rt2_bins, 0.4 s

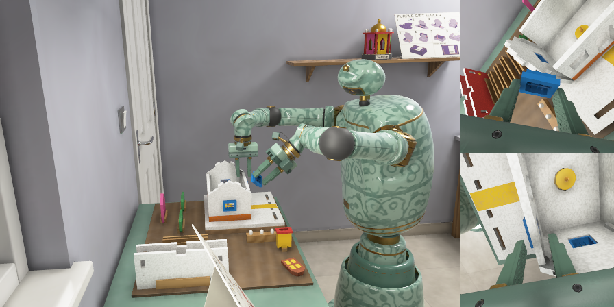R 551 -65 952, 0 0 -100, 100 0 0, 32. L 510 132 1002, 75 -1 -66, -59 -46 -66, 46. Base. Camera 695 1471 1479, -6 -96 -28, -100 7 -3

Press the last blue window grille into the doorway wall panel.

0 128 128 128 128 128 128 181 111 103 101 52 129 192 159 128 128 128
